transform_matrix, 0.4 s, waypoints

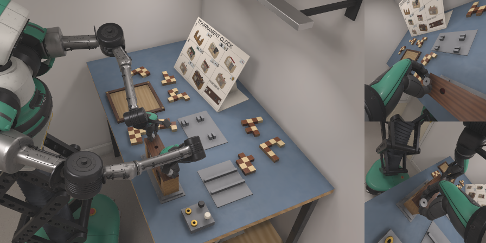R 514 -126 134, 0 -1 -100, -65 76 -1, 21, tips 15 26 124, 24 63 126, 6 62 125, -10 40 66, -21 39 59. L 450 51 136, -1 1 -100, -26 -97 -1, 19, tips 16 -28 124, 24 -62 125, 6 -62 125, -10 -40 63, -22 -40 57. Base. Camera 520 -858 1096, 4 71 -70, 100 -5 0
right matrix: -0.763 -0.646 0.001 0.514 -0.646 0.763 -0.009 -0.126 0.005 -0.007 -1.000 0.134; gripper: 0.021; thumb: 0.015 0.026 0.124; index: 0.024 0.063 0.126; middle: 0.006 0.062 0.125; ring: -0.010 0.040 0.066; little: -0.021 0.039 0.059
left matrix: 0.965 -0.262 -0.006 0.450 -0.262 -0.965 0.009 0.051 -0.008 -0.008 -1.000 0.136; gripper: 0.019; thumb: 0.016 -0.028 0.124; index: 0.024 -0.062 0.125; middle: 0.006 -0.062 0.125; ring: -0.010 -0.040 0.063; little: -0.022 -0.040 0.057
base: 0.000 0.000 0.000

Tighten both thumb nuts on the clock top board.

right matrix: -0.992 0.124 -0.002 0.516 0.124 0.992 -0.008 -0.129 0.001 -0.008 -1.000 0.135; gripper: 0.003; thumb: 0.017 0.045 0.119; index: 0.023 0.054 0.122; middle: 0.006 0.051 0.121; ring: -0.010 0.040 0.061; little: -0.020 0.040 0.056
left matrix: 0.479 -0.878 -0.007 0.449 -0.877 -0.480 0.010 0.053 -0.012 0.001 -1.000 0.136; gripper: 0.003; thumb: 0.015 -0.044 0.120; index: 0.022 -0.053 0.123; middle: 0.006 -0.056 0.123; ring: -0.010 -0.040 0.059; little: -0.021 -0.040 0.054
